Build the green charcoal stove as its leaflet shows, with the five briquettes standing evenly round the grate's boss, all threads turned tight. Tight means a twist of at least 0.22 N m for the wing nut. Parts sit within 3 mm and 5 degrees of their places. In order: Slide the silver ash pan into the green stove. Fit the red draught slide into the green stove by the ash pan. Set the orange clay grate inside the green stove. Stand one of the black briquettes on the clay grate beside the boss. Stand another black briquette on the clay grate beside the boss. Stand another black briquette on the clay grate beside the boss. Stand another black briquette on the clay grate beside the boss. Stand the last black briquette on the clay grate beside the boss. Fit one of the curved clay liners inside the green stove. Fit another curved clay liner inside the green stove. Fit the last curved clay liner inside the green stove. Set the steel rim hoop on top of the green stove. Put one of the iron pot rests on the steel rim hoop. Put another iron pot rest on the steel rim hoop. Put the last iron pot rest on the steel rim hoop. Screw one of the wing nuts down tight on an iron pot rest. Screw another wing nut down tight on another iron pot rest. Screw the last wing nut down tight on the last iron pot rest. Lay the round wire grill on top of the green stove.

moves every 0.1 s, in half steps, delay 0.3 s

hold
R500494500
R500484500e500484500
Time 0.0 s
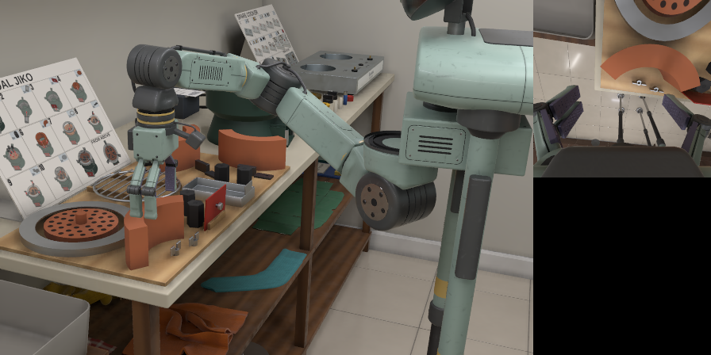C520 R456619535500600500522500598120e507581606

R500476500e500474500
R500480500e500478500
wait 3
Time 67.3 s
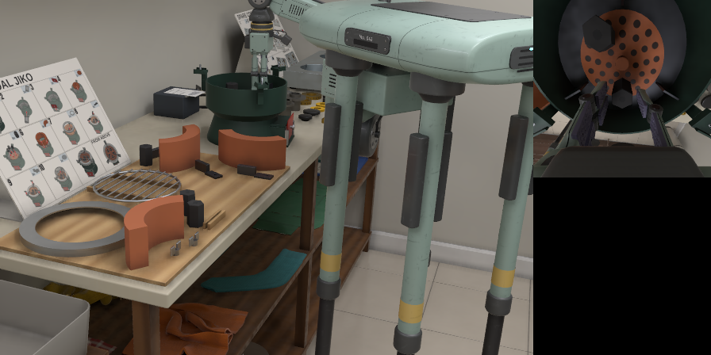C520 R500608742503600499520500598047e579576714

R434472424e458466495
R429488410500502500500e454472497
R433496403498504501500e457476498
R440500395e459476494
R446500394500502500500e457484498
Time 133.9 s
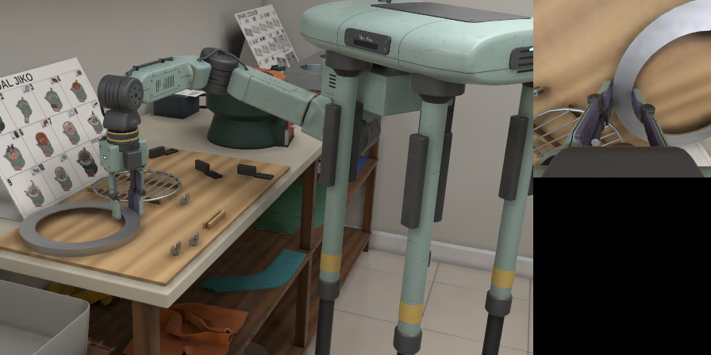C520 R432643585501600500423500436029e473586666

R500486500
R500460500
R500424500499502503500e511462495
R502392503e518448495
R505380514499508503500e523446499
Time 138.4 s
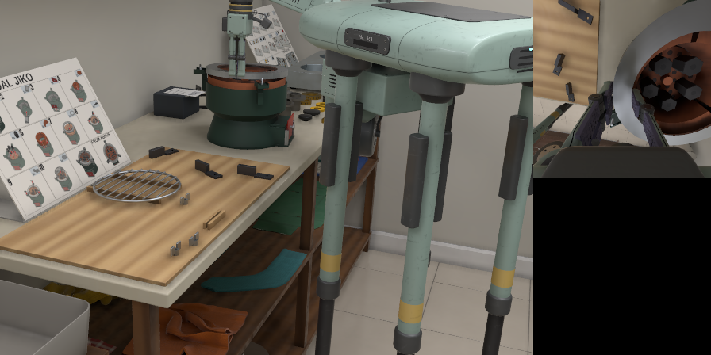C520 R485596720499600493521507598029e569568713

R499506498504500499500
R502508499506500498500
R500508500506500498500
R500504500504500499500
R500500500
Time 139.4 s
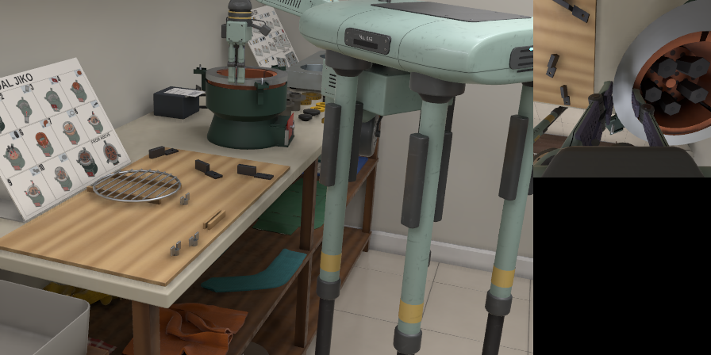C520 R484599719499600497521504598029e569568713

hold
R500490500502500499500
R500468500504500499500
R503462476506502498500
R509476436504504499500e512470479
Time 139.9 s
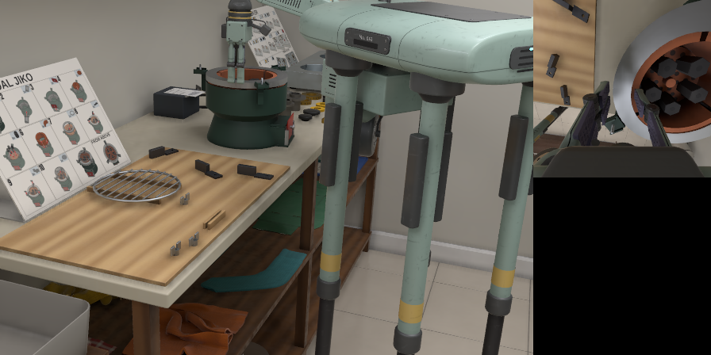C520 R484598719499600497521503598040e569568712

R513496406502506499500e516490489
R515510395500508500500e511510502
R515530395500508500500
R514550403499506498500e503520512
R514564411497506499500e494536523
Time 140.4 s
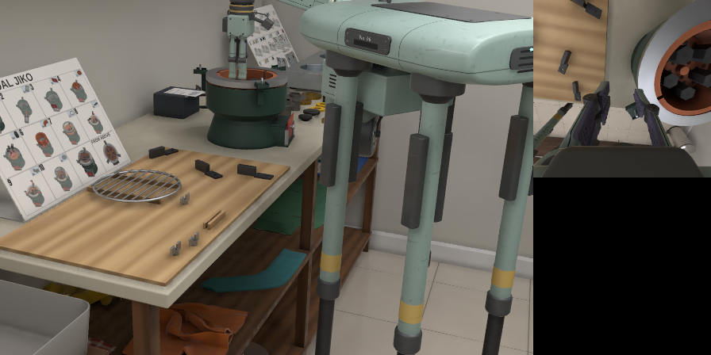C520 R487595699500600501526499597040e571564710

R511574417497506499500e495528518
R511580420497506499500e493518512
R511580420497506499500e477534523
R511578424e470534523
R511576427498504501500e461534522
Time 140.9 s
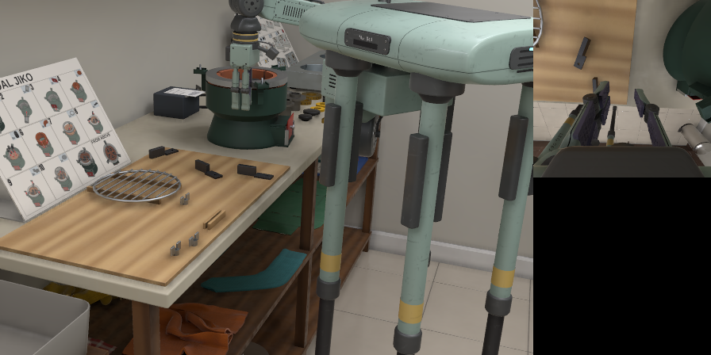C520 R490612677500600501531499595040e571570713

R509560438498506501500e459534521
R506544455e467524513
R503526476
R503510491
hold
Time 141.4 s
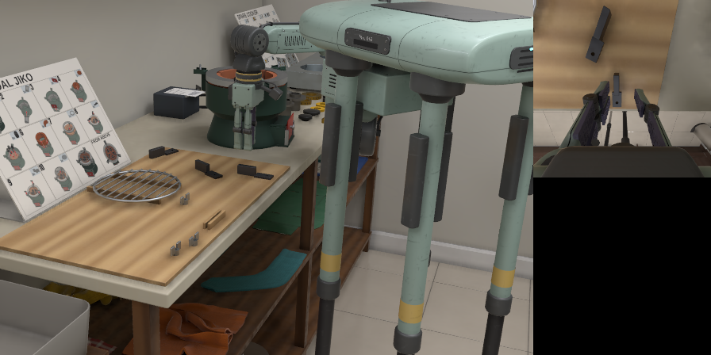C520 R493630659500600501535499594040e561577718

hold
hold
R499518498500502500496
R499536498
R500542500
R501540502
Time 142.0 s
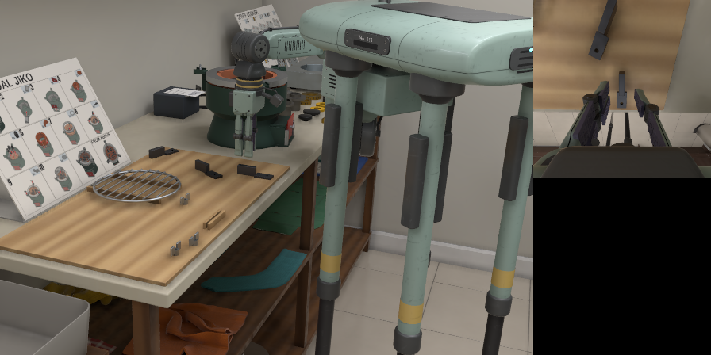C520 R493631658500600500535500594040e560578718

R500534500
R500530500
R500518500
R500504500500500500500
hold
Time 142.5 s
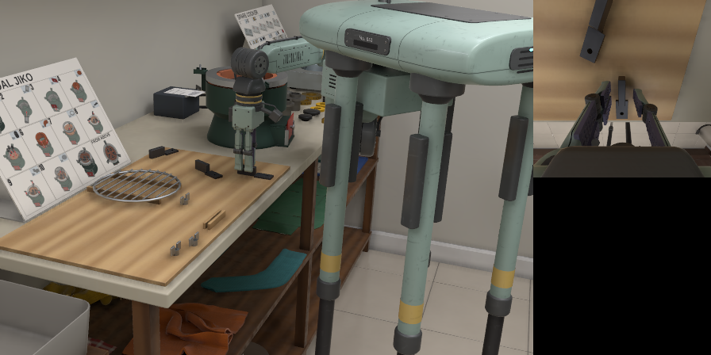C520 R493642658500600500536500593036e559582720

hold
R500500500500500500464
hold
hold
hold
hold
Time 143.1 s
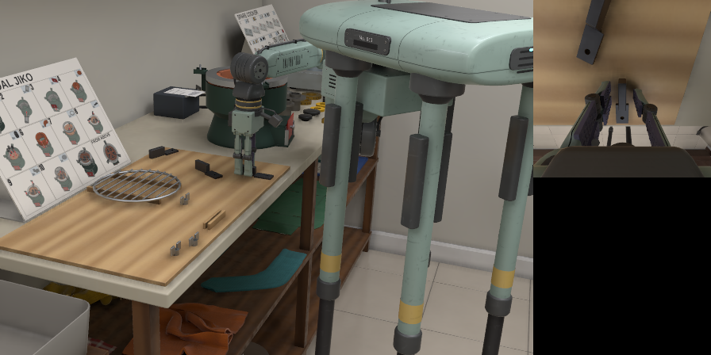C520 R493643658500600500536500593033e559582720

hold
hold
hold
R501496502
R501474504
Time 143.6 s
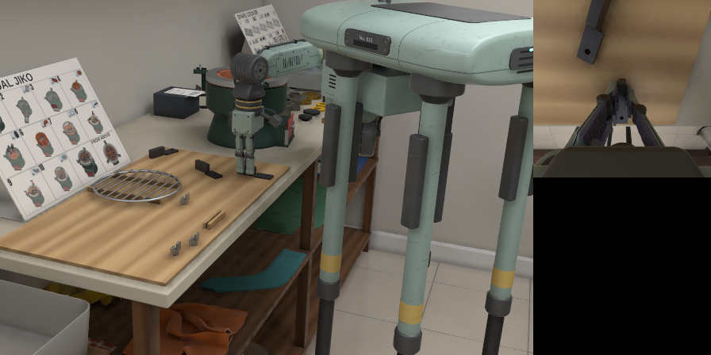C520 R493643658500600500536500593012e559582720

R500446510500504500500
R501422533500514500500e535474488
R502410559500524500500e552474484
R505404574499530498500e554478483
R504404580501532497500e542474481
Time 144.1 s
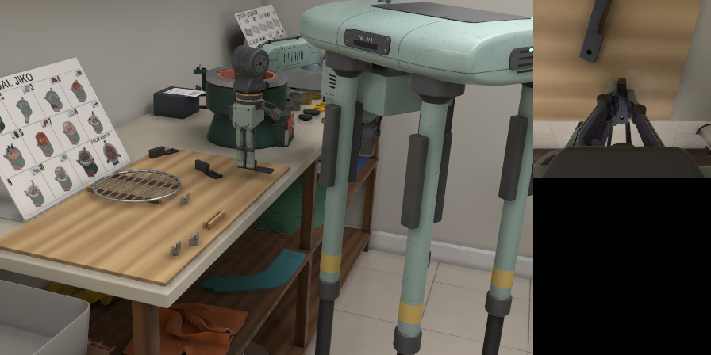C520 R493635660500600500538500593011e563579719

R503404583502532499500e536470478
R505406581502532499500e529468478
R504404584502532499500e520464476
R503408585502534499500
R503430597503538501500
